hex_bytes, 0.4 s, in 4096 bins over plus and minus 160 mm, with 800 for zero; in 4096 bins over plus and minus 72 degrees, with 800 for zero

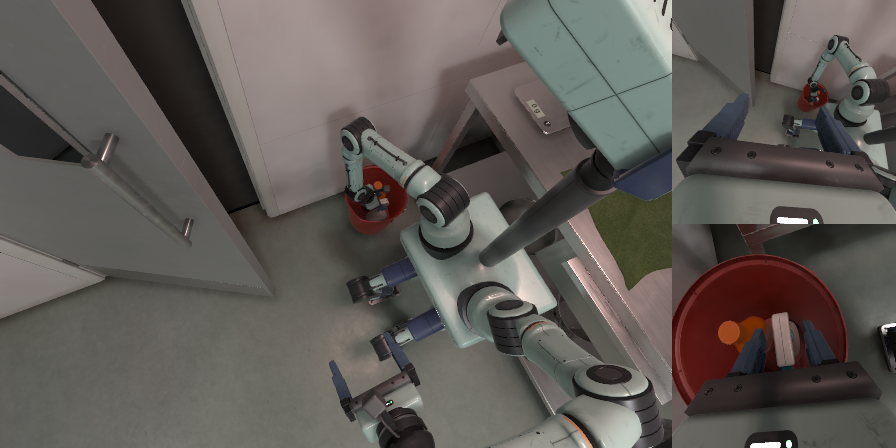R 242 1382 634, 56 81 18, 30 0 -95, 52. L 71 651 7, -30 61 73, 89 -9 44, 94. Camera 1664, 3 93 36, 100 -4 0

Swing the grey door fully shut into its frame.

7DC96038C86C841772718800800800800800800000
